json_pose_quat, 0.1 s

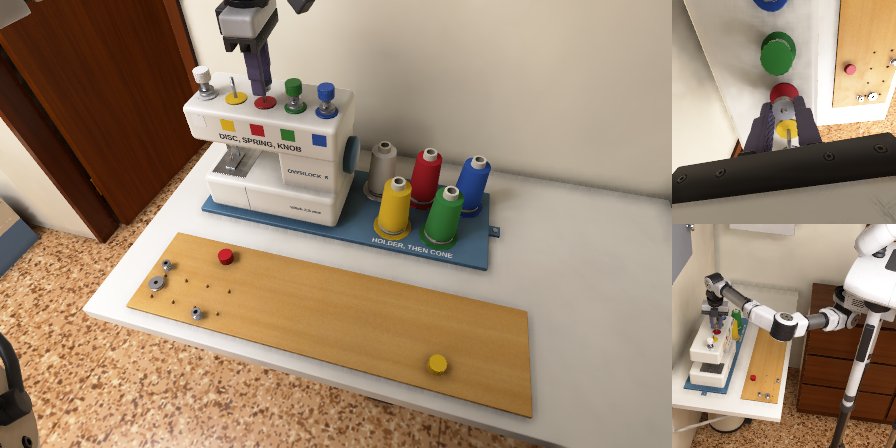R 751 225 273, 0 0 -100, -91 -41 0, 24. Base. Camera 343 -194 588, 54 37 -76, 55 -83 -1
{"arm": {"position": [0.751, 0.225, 0.273], "rotation": [0.002, -0.839, 0.544, 0.001], "gripper": 0.024}, "base": [0.000, 0.000, 0.000]}

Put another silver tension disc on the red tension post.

{"arm": {"position": [0.751, 0.225, 0.257], "gripper": 0.021}}
